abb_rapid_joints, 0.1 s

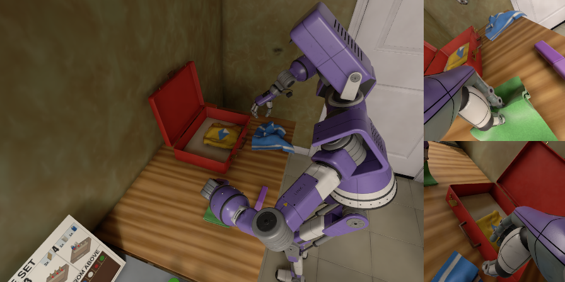R joints 29 94 -30 138 56 -41 37, 361 -264 204, -1 0 -100, 92 40 -1, 37, tips 15 21 124, 21 72 125, 4 73 125, -12 73 121. L joints 67 58 -73 94 103 -51 -67, 417 196 59, 0 -2 -100, -10 100 -2, 4, tips 17 -31 125, 27 -48 125, 4 -50 126, -12 -47 121. Torso joints 483. Base. Camera 202 823 1009, 28 -68 -67, -94 -35 -3
T_ROB_R: MoveAbsJ [29.4,94.4,-30.4,137.9,56.0,-41.3,36.8], vmax, fine, tool0;
T_ROB_R: g_MoveTo 36.8;
T_ROB_R: Set_thumb [15.3,20.8,124.5];
T_ROB_R: Set_index [21.3,72.3,125.0];
T_ROB_R: Set_middle [4.2,72.8,125.3];
T_ROB_R: Set_ring [-12.4,72.6,121.3];
T_ROB_L: MoveAbsJ [66.6,58.3,-73.2,94.1,103.3,-50.7,-66.5], vmax, fine, tool0;
T_ROB_L: g_MoveTo 3.7;
T_ROB_L: Set_thumb [17.1,-30.8,125.0];
T_ROB_L: Set_index [27.0,-48.5,125.1];
T_ROB_L: Set_middle [4.1,-50.4,126.3];
T_ROB_L: Set_ring [-12.1,-47.2,121.4];
Set_torso [483.5];
Set_base [0.0,0.0,0.0];

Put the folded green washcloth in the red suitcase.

T_ROB_R: MoveAbsJ [29.4,94.4,-30.4,137.9,55.9,-41.3,36.8], vmax, fine, tool0;
T_ROB_R: Set_thumb [15.3,20.6,124.5];
T_ROB_R: Set_index [21.3,72.7,125.2];
T_ROB_R: Set_middle [4.1,73.2,124.7];
T_ROB_R: Set_ring [-12.4,72.6,121.2];
T_ROB_L: MoveAbsJ [68.5,61.1,-72.4,99.3,101.3,-50.3,-58.4], vmax, fine, tool0;
T_ROB_L: g_MoveTo 0.0;
T_ROB_L: Set_thumb [18.1,-59.2,114.9];
T_ROB_L: Set_index [19.5,-35.7,119.5];
T_ROB_L: Set_middle [5.0,-41.4,121.2];
T_ROB_L: Set_ring [-12.1,-47.0,121.4];
